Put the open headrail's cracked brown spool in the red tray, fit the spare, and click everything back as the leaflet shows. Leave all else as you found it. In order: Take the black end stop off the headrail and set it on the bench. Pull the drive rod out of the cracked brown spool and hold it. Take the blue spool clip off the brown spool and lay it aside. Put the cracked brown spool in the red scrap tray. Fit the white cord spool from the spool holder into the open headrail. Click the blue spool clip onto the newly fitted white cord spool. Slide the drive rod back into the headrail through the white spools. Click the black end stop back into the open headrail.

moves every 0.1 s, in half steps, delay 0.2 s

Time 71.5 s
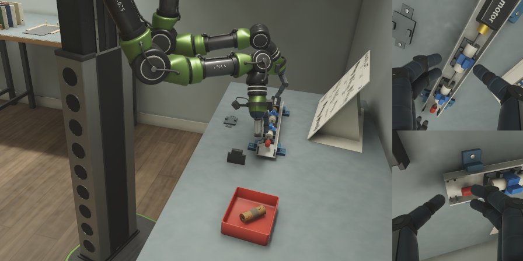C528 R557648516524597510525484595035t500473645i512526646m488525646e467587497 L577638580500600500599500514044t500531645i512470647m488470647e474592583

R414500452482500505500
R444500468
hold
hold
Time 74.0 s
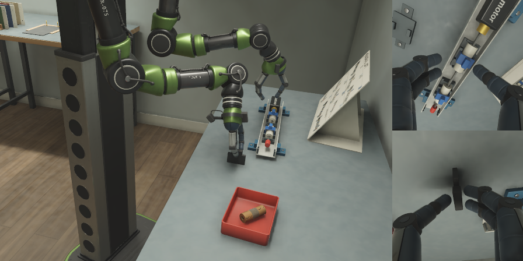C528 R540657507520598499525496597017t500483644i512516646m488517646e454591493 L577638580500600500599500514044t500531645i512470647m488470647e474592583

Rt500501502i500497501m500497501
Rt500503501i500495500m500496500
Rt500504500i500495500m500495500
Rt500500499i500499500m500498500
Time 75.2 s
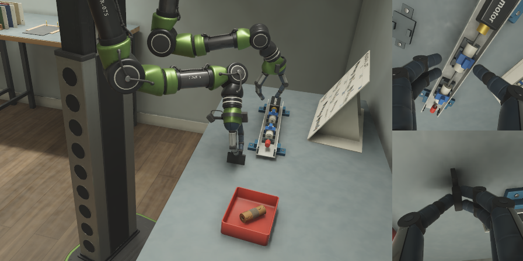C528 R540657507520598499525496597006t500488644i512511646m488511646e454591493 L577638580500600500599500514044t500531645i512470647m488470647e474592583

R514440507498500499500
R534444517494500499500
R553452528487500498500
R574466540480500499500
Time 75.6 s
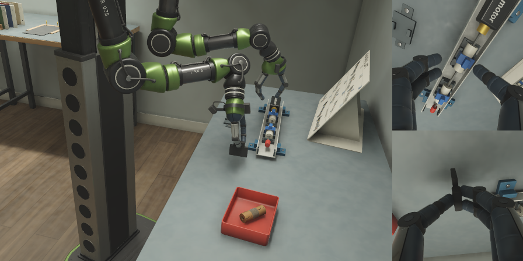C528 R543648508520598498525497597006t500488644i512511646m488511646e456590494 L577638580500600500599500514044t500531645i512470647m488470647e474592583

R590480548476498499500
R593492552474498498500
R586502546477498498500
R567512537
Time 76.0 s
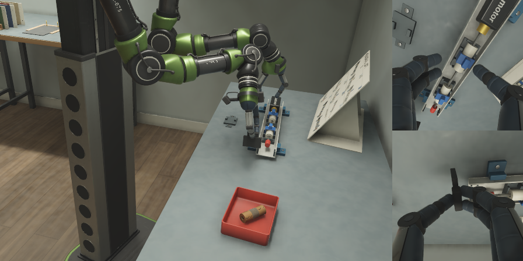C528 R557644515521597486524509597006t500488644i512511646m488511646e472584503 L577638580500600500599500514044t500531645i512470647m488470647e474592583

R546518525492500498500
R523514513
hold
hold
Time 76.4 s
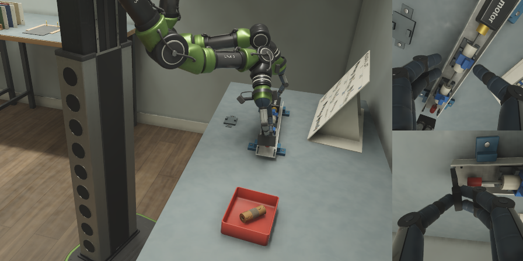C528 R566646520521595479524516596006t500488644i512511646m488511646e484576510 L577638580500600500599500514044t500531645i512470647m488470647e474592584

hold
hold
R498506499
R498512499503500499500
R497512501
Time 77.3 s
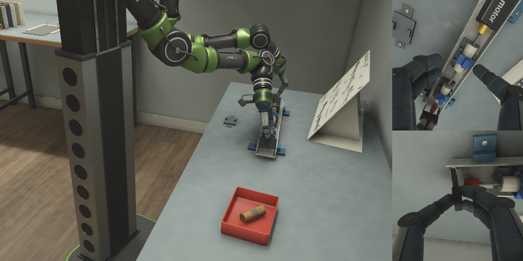C528 R567649520521596480524515596006t500488644i512511646m488511646e485575511 L577638580500600500599500514044t500531645i512470647m488470647e474592583

R501502503504502506500
R500502500509500500500
R497504492515500496500
R494506484526500493500t500519491i500482491m500482492
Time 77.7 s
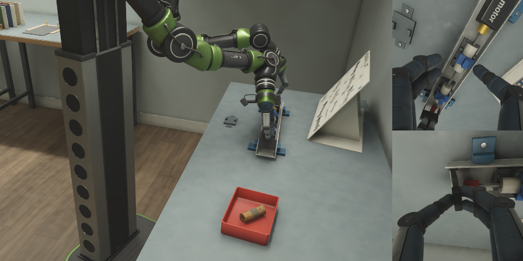C528 R567649521515597481524514596006t500488644i512511646m488511646e488573511 L577638580500600500599500514044t500531645i512470647m488470647e474592583

R494506481530500493500
R494506486523500493500
R495502491513500495500
hold
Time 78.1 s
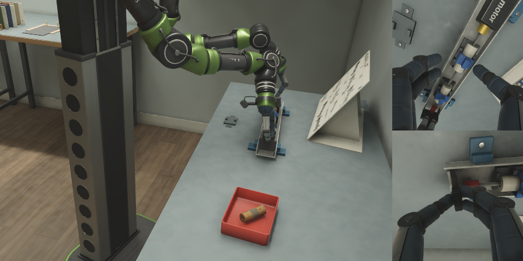C528 R567650519518598495525501597006t500488644i512511646m488511646e483578505 L577638580500600500599500514044t500531645i512470647m488470647e474592583

hold
hold
hold
R496510494508500497500
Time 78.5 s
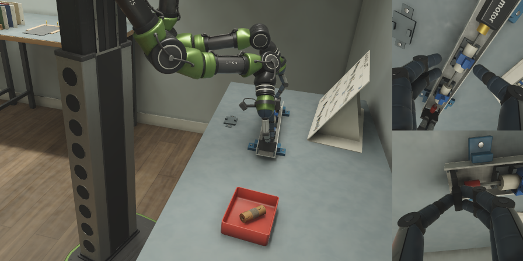C528 R567651518520598498525497597006t500488644i512511646m488511646e481579504 L577638580500600500599500514044t500531645i512470647m488470647e474592583

R495520491513500495500
R495526491513500495500
R495524496
R496520498
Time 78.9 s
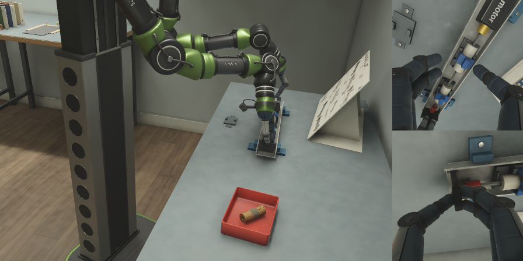C528 R567653518521598503525492597006t500488644i512511646m488511646e480580503 L577638580500600500599500514044t500531645i512470647m488470647e474592583

R496522498
hold
R496516498t500520490i500483493m500483493
R496504498
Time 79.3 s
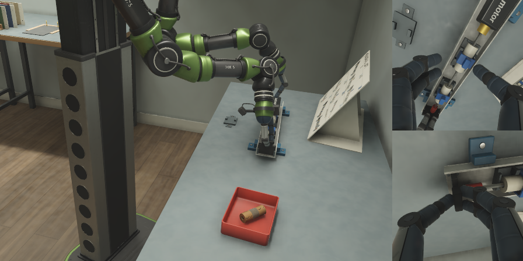C528 R567654518523597505524490596006t500488644i512511646m488511646e480580502 L577638580500600500599500514044t500531645i512470647m488470647e474592583

R496492498
R496490498
hold
R498492499500500500500
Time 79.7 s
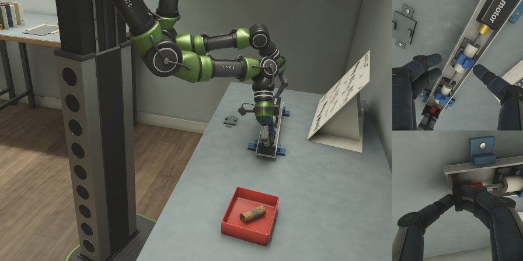C528 R567654517522597505524489596006t500489644i512511646m488512646e479581502 L577638580500600500599500514044t500531645i512470647m488470647e474592583

hold
hold
hold
R498496499
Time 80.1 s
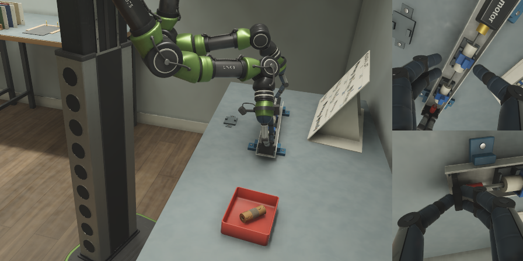C528 R567654517522598505524490596006t500488644i512511647m488512647e479581502 L577638580500600500599500514044t500531645i512470647m488470647e474592583

R498498499t500516493i500486494m500487494
R498500499t500505498i500495498m500495498
Rt500499500i500501500m500501500
Rt500498500i500502500m500502500
Rt500497500i500503500m500503500
Rt500497500i500504500m500504500
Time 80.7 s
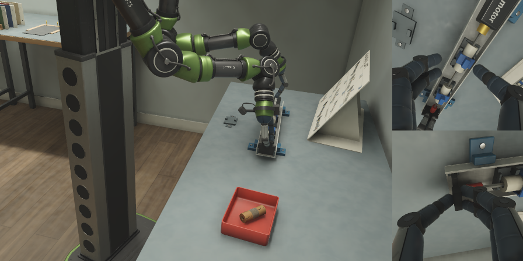C528 R567654517522597505524490596009t500487644i512512647m488512647e479581502 L577638580500600500599500514044t500531645i512470647m488470647e474592583

Rt500494500i500506500m500505500
Rt500496501
R496498500i500503500
hold
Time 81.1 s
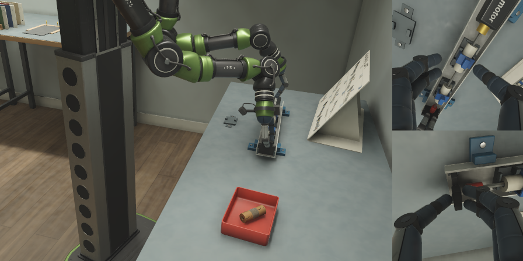C528 R567654517522597505524490596019t500481645i512517647m488517647e479581502 L577638580500600500599500514044t500531645i512470647m488470647e474592583

R496494500t500496500i500504500m500505500
R496476498t500496500
R496454498
R495436497
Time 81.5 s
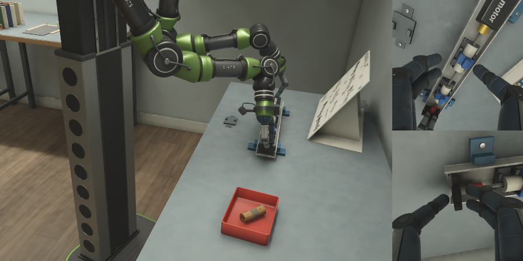C528 R567653517522597505524490596027t500477645i512521647m488522647e479581502 L577638580500600500599500514044t500531645i512470647m488470647e474592583

R488426497
R473422491
R459422484
R448434479
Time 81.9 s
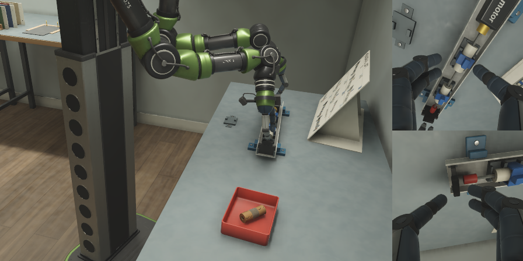C528 R565642517522597505524490596030t500476645i512523647m488523647e476582501 L577638580500600500599500514044t500531645i512470647m488470647e474592583

R448450479
R460472485
hold
hold
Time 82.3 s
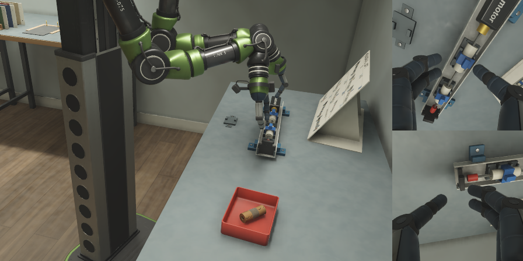C528 R558633514522597505524489596030t500476645i512523647m488523647e471585499 L577638580500600500599500514044t500531645i512470647m488470647e474592583

hold
R498498499
hold
hold
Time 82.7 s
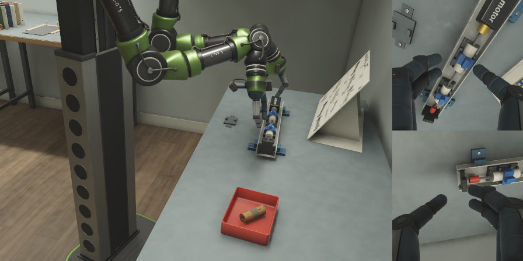C528 R557632514522598505524490596030t500476645i512523647m488523647e469586498 L577638580500600500599500514044t500531645i512470647m488470647e474592583

hold
hold
hold
hold
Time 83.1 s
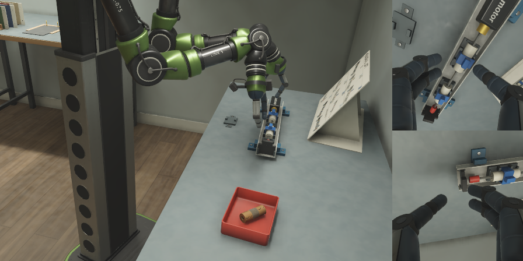C528 R557632513522597505524490596030t500476645i512523647m488523647e469586498 L577638580500600500599500514044t500531645i512470647m488470647e474592583

hold
hold
hold
hold
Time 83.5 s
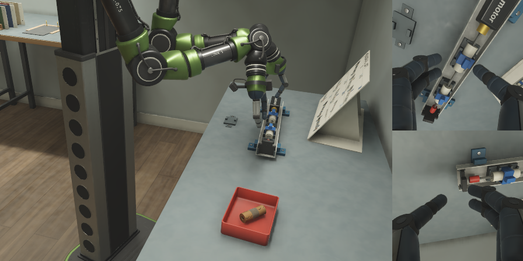C528 R557632514522598505524490596030t500476645i512523647m488523647e469586498 L577638580500600500599500514044t500531645i512470647m488470647e474592583

done
